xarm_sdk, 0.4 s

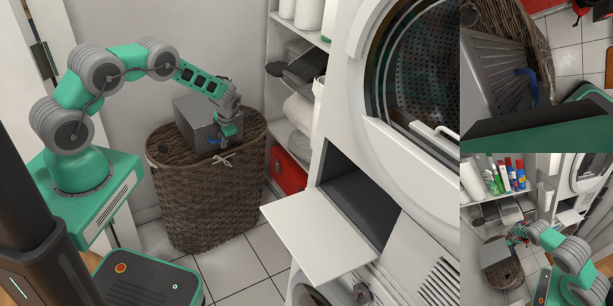R 597 -189 690, 18 18 -97, -65 -71 -25, 12. Camera -444 -620 1618, 70 27 -66, 34 -94 -2
arm.set_servo_cartesian([597.0, -189.4, 690.2, -165.3, -0.3, -42.5])
arm.set_gripper_position(90)

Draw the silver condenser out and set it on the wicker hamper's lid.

arm.set_servo_cartesian([596.7, -189.7, 692.9, -162.4, -0.3, -42.5])
arm.set_gripper_position(0)
